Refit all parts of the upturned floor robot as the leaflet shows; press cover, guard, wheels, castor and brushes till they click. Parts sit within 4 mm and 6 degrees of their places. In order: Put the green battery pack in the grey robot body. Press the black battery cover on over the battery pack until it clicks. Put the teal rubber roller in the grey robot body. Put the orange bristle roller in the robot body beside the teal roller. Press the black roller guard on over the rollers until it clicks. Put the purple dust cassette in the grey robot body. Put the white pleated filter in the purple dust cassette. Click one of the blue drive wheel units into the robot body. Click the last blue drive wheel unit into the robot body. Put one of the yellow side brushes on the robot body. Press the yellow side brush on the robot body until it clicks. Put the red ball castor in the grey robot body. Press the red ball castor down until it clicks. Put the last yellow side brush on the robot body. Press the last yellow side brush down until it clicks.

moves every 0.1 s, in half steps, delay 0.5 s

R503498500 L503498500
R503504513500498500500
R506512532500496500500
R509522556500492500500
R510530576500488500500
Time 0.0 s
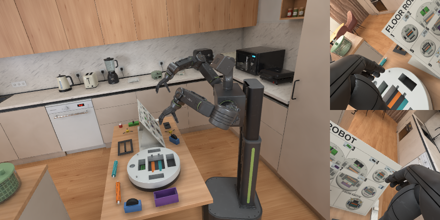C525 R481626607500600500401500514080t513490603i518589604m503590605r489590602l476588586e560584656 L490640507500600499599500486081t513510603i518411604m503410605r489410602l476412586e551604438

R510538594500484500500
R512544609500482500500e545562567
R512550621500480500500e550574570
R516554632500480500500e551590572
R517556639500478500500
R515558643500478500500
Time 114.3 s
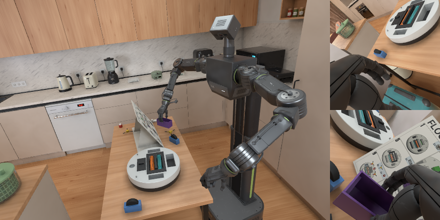C525 R478674582500600500437500422042t511511605i519566605m505566605r491536547l482535543e520588655 L531654391500600500592500460045t512490605i520432606m505432605r491466555l482467550e610586418

R509476428500516500500
R510490401500522500500
R511500382500528500500
R511504366498532501500
R515504355497534500500e415554386
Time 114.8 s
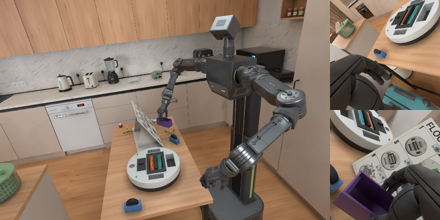C525 R478672580500600500437500422042t511511605i519566605m505566605r491536547l482535543e520587655 L531654391500600500592500460045t512490605i520432606m505432605r491466555l482467550e610587418

R515504349497536500500e418558368
R517504348497538500500e424558351
R515506347498538501500e436558344
R515506347498538501500e451556333
R515506347498536501500e466552329
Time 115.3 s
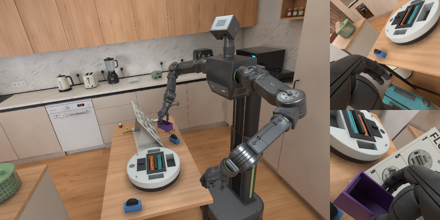C525 R479671560501600501426501433042t511511605i519566605m505566605r491536547l482535543e510593645 L531654391500600500592500460045t512490605i520432606m505432605r491466555l482467550e610587418

R517506348498536501500e482546326
R518506350500536500500e488522318
R519504351500536500500e495494311
R516504357500534500500e508482316
R514502366498532501500e524488332
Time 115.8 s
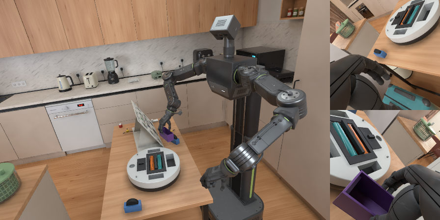C525 R482672531501600500412501453042t511511605i519566605m505566605r491536547l482535543e496604618 L531654390500600500592500460045t512490605i520432606m505432605r491466555l482467550e610586418

R512502379498530501500e537502357
R512504397498526501500e544510377
R510512420498520501500
R507522444498514501500
R504520468
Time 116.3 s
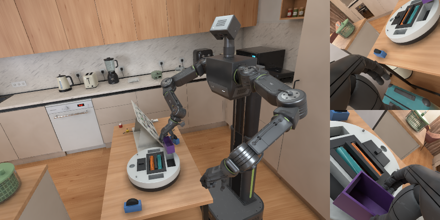C525 R484674502501600500403501475042t511511605i519566605m505566605r491536547l482535543e493607584 L531654390500600500592500460045t512490605i520432606m505432605r491466555l482467550e610586418

hold
hold
hold
hold
hold
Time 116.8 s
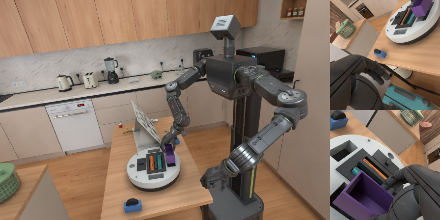C525 R486676484501600500401501490042t511511605i519566605m505566605r491536547l482535543e501609561 L531654390500600500592500460045t512490605i520432606m505432605r491466555l482467550e610586418

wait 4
R503502503
R504508502e509514498
R504510502e511520498
R503510503e511522501
R503510503
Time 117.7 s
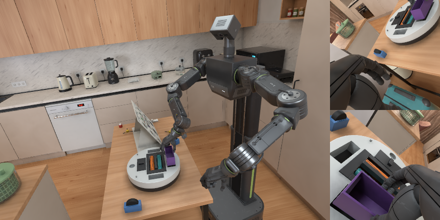C525 R486677483501600499400501491042t511511605i519566605m505566605r491536547l482535543e502610558 L531654390500600500592500460045t512490605i520432606m505432605r491466555l482467550e610586418

R501512504
R500512503
R503512503
R503512503
R503512503
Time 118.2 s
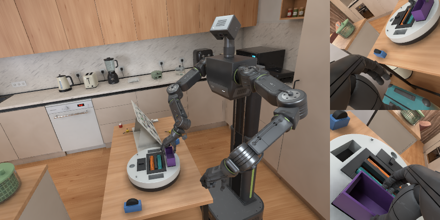C525 R486679483501600499400501491042t511511605i519566605m505566605r491536547l482535543e504613559 L531654390500600500592500460045t512490605i520432606m505432605r491466555l482467550e610586418

R501512504
hold
hold
R501510504
hold
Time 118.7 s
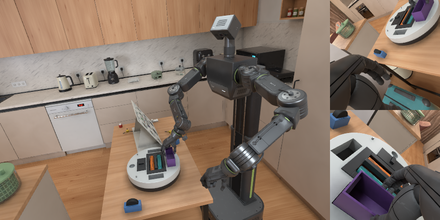C525 R486680483500600499400500491042t511512605i519566605m505566605r491536547l482535543e504614558 L531654391500600500592500460045t512490605i520432606m505432605r491466555l482467550e610586418

hold
R501518504
R501528504e514522498
R501536504e519530497
R501540504e523534496
R501542507
R501542507
R502542506
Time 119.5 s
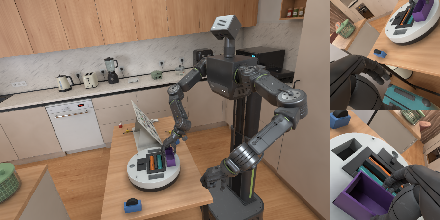C525 R486681482500600499400500491042t511511605i519566605m505566604r491536547l482535543e505614558 L531654390500600500592500460045t512490605i520432606m505432605r491466555l482467550e610586418

R501538502e522524494
R503534503e521526497
R501530504e520526499
Re517520498
hold
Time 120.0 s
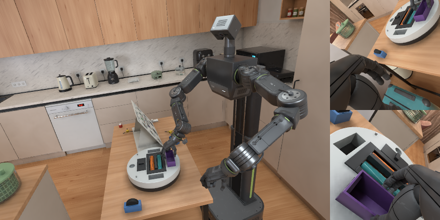C525 R486686483500600499400500491042t511511605i519566605m505566604r491536547l482535543e507619558 L531654391500600500592500460045t512490605i520432606m505432605r491466555l482467550e610586418

R501518504
hold
hold
hold
R501508504
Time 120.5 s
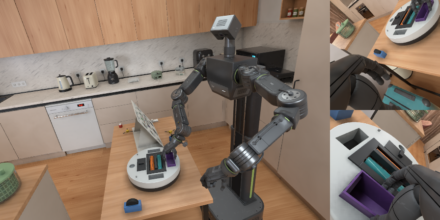C525 R486690482500600499400500491042t511512605i519566605m505566604r491536547l482535543e510622558 L531654391500600500592500460045t512490605i520432606m505432605r491466555l482467550e610586418

R501500504t503529493i500487498m500487497
R501500504t501510499i500496500m500495500
Rt500499500i500501500m500501500
Rt500499500
Rt500499500i500502500m500502500
R504500505t500499500i500502500m500503500
Rt500495499i500506500m500506500r500499501l500499501
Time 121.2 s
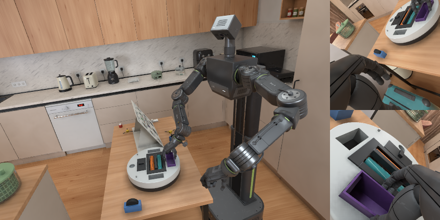C525 R486690483500600499400500491042t511511605i519566605m505566604r491536547l482535543e510622558 L531654391500600500592500460045t512490605i520432606m505432605r491466555l482467550e609587418

Rt501495500i500509500m500509501r501498503l500500502
Rt501497500i500510500m500510501r500499505l500499503
Rt501500500i500510500m501510501l501498505
Rm501510500r500500502
Rt501501500i501509499m501510500r500500502l500500502
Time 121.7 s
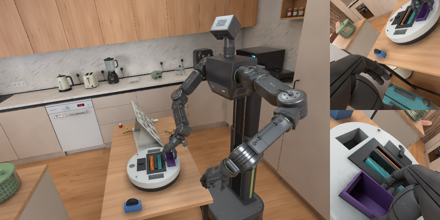C525 R486690483500600499400500491047t511508605i519568605m505568604r491536547l482535543e510623559 L531654390500600500592500460045t512490605i520432606m505432605r491466555l482467550e610586418

Ri501510499l500500501
Rm501510500r500500502l500500501
Ri501510499m501510501
Rm501510500r500500502l500500501
Rm501509500
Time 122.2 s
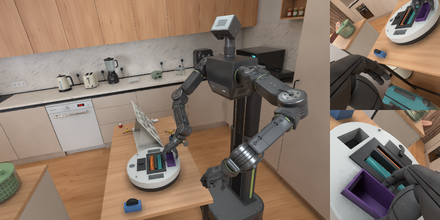C525 R487690483500600499400500490055t512505604i519572606m505573605r491534552l482533548e510623559 L531654390500600500592500460045t512490605i520432606m505432605r491466555l482467550e610586418

hold
Rm500506500
hold
Ri500504499m500505501
R495490504m500504501
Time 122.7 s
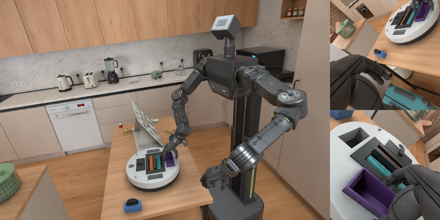C525 R487690483500600499400500491059t513505604i520576605m506577605r492534554l482533549e510623559 L531654390500600500592500460045t512490605i520432606m505432605r491466555l482467550e610586418

R497470505i500503499
R491454521499498498500i500501499m500503500e469474522
R485450544499496498500i500497500m500499500e447456543
R477458575500492500500i500493501m500494499e434444567
R471474604500490500500m500492499e432448593
